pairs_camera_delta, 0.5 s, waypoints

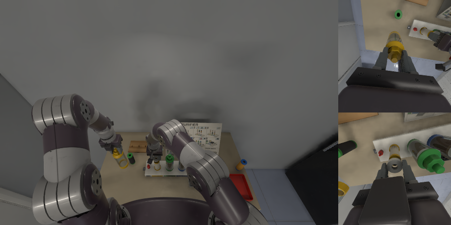R -87 301 873, 1 71 70, 100 0 -1, 42. L -290 212 727, 1 72 70, 100 -1 0, 37. Base. Camera 1012, 0 -71 -70

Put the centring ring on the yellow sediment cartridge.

R: position x=+0 y=+9 z=+8 rotation rx=+0.1 ry=-0.1 rz=+0.1 grip=-10 | L: position x=+0 y=+0 z=+0 rotation rx=+0.0 ry=-0.1 rz=+0.1 grip=-10 | base forward=+0 left=+0 turn_left=+0.0
